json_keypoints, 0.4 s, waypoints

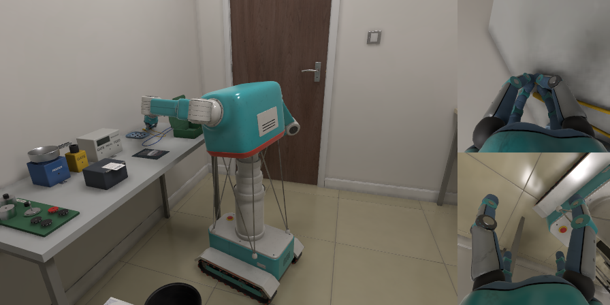R 177 -273 489, 0 0 -100, 0 100 0, 126, tips 0 -73 123, 72 0 123, 0 72 123, -72 0 123. L 724 19 779, 62 -26 -74, -75 -45 -48, 2, tips 0 8 124, 5 0 123, 0 -7 123, -17 0 122. Base. Camera -729 1184 1277, 55 -76 -36, -82 -57 -4
{"right": {"points": [177.5, -273.2, 609.0, 177.3, -346.2, 489.1, 177.3, -200.1, 489.0], "thumb": [0.0, -72.6, 123.2], "index": [72.4, 0.0, 123.3], "middle": [0.0, 72.4, 123.3], "ring": [-72.4, 0.0, 123.3]}, "left": {"points": [649.7, 50.2, 867.2, 716.2, 14.1, 773.4, 732.6, 24.0, 783.7], "thumb": [0.0, 7.8, 124.0], "index": [5.4, 0.0, 123.4], "middle": [0.0, -7.4, 122.9], "ring": [-16.9, 0.0, 122.3]}, "base": [0.0, 0.0, 0.000]}

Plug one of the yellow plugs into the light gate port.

{"right": {"points": [177.3, -273.1, 609.0, 177.2, -346.2, 489.0, 177.2, -200.1, 489.0], "index": [72.3, 0.0, 123.3], "ring": [-72.3, 0.0, 123.3]}, "left": {"points": [649.5, 46.9, 868.8, 710.6, 9.5, 770.3, 740.5, 29.7, 789.8], "thumb": [0.0, 19.7, 123.2], "index": [19.7, 0.0, 123.1], "middle": [0.0, -19.5, 123.2], "ring": [-21.0, 0.0, 122.9]}}
